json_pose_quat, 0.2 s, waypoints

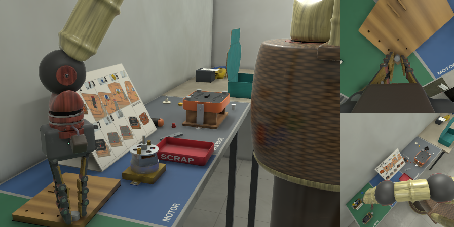R 396 559 40, 0 1 -100, -46 -89 0, 20. Base. Camera -88 995 414, 49 -83 -27, -86 -51 0
{"arm": {"position": [0.396, 0.559, 0.040], "rotation": [0.003, -0.972, 0.236, 0.001], "gripper": 0.020}, "base": [0.000, 0.000, 0.000]}

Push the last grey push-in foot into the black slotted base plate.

{"arm": {"position": [0.396, 0.559, 0.045], "rotation": [0.002, -0.972, 0.236, 0.002], "gripper": 0.012}}
